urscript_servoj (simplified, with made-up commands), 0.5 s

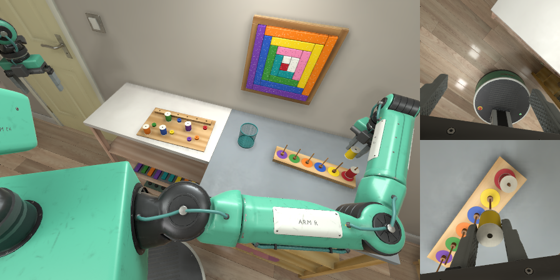R joints 112 107 -94 68 -102 103 -144, 246 -888 180, 0 0 -100, -97 -25 0, 31. L joints 110 40 -97 87 -75 97 -133, 637 238 296, 0 0 -100, 0 -100 0, 110. Torso joints 636. Base. Camera -77 -271 753, 62 -13 -77, -17 -98 2
right: servoj([1.9487, 1.8704, -1.6342, 1.1939, -1.7878, 1.7973, -2.5185])
right: rq_move(182)
left: servoj([1.9259, 0.7031, -1.6901, 1.5198, -1.3065, 1.6952, -2.3240])
left: rq_move(0)
set_torso([0.636])
set_base([0.000, 0.000, 0.0000])

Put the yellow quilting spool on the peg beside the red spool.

right: servoj([1.9614, 1.8968, -1.7603, 1.2080, -1.7508, 1.6869, -2.5081])
right: rq_move(190)
left: servoj([1.9248, 0.7038, -1.6906, 1.5208, -1.3072, 1.6938, -2.3240])
set_torso([0.637])
set_base([0.000, 0.000, 0.0003])
